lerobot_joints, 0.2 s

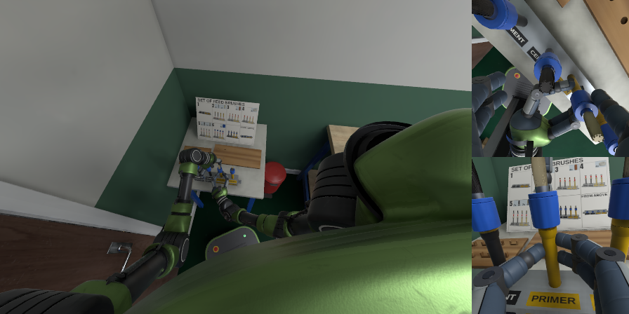R joints -42 -7 58 -145 -46 -116, 486 -89 91, 92 -38 0, -38 -92 0, 9, tips 0 -13 145, 12 12 146, -12 13 146. L joints -26 10 90 31 -74 128, 501 -44 150, 0 0 -100, 24 -97 0, 97, tips 0 57 146, 12 -58 147, -12 -58 147. Torso joints 824. Base. Head -22 60. Camera 95 -26 963, 46 -19 -87, -38 -92 0
{"right_j1.pos": -41.8, "right_j2.pos": -7.3, "right_j3.pos": 57.5, "right_j4.pos": -144.8, "right_j5.pos": -45.6, "right_j6.pos": -116.3, "right_grip.pos": 7, "right_thumb_x.pos": 0.0, "right_thumb_y.pos": -13.4, "right_thumb_z.pos": 145.3, "right_index_x.pos": 11.5, "right_index_y.pos": 12.4, "right_index_z.pos": 146.4, "right_middle_x.pos": -11.5, "right_middle_y.pos": 13.1, "right_middle_z.pos": 146.2, "left_j1.pos": -26.0, "left_j2.pos": 10.3, "left_j3.pos": 89.6, "left_j4.pos": 30.7, "left_j5.pos": -74.2, "left_j6.pos": 128.2, "left_grip.pos": 77, "left_thumb_x.pos": 0.0, "left_thumb_y.pos": 56.6, "left_thumb_z.pos": 145.5, "left_index_x.pos": 11.5, "left_index_y.pos": -58.0, "left_index_z.pos": 146.7, "left_middle_x.pos": -11.5, "left_middle_y.pos": -57.8, "left_middle_z.pos": 146.7, "t1.pos": 823.5, "forward.pos": 0.0, "left.pos": 0.0, "turn_left.pos": 0.0, "pan.pos": -22.5, "tilt.pos": 59.8}

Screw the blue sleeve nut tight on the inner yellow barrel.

{"right_j1.pos": -41.8, "right_j2.pos": -7.2, "right_j3.pos": 57.2, "right_j4.pos": -144.8, "right_j5.pos": -45.7, "right_j6.pos": -116.1, "right_grip.pos": 0, "right_thumb_x.pos": 0.0, "right_thumb_y.pos": 17.1, "right_thumb_z.pos": 128.0, "right_index_x.pos": 11.5, "right_index_y.pos": -14.4, "right_index_z.pos": 132.4, "right_middle_x.pos": -11.5, "right_middle_y.pos": -14.6, "right_middle_z.pos": 131.3, "left_j1.pos": -29.2, "left_j2.pos": 9.5, "left_j3.pos": 90.6, "left_j4.pos": 29.4, "left_j5.pos": -72.7, "left_j6.pos": 131.2, "left_grip.pos": 79, "left_thumb_x.pos": 0.0, "left_thumb_y.pos": 59.6, "left_thumb_z.pos": 145.5, "left_index_x.pos": 11.5, "left_index_y.pos": -58.3, "left_index_z.pos": 146.7, "left_middle_x.pos": -11.5, "left_middle_y.pos": -57.6, "left_middle_z.pos": 146.5, "t1.pos": 823.3, "forward.pos": -0.1, "left.pos": -0.2, "turn_left.pos": 0.0, "pan.pos": -22.3, "tilt.pos": 59.7}
